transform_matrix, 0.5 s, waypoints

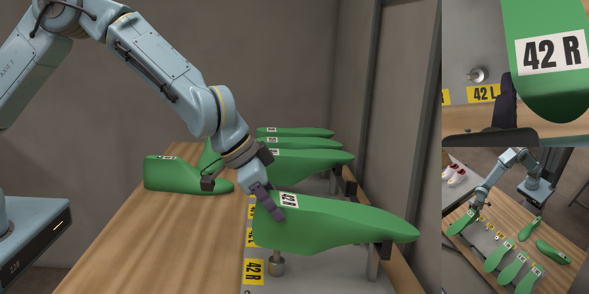R 716 -53 144, 59 3 -81, 6 -100 0, 66. Base. Camera 689 -705 433, -10 95 -29, 99 10 0
matrix: 0.804 0.056 0.592 0.716 0.047 -0.998 0.031 -0.053 0.593 0.003 -0.805 0.144; gripper: 0.066
base: 0.000 0.000 0.000

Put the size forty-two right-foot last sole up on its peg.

matrix: 0.766 0.055 0.641 0.710 0.047 -0.998 0.030 -0.052 0.641 0.007 -0.767 0.132; gripper: 0.057
base: 0.000 -0.001 0.000
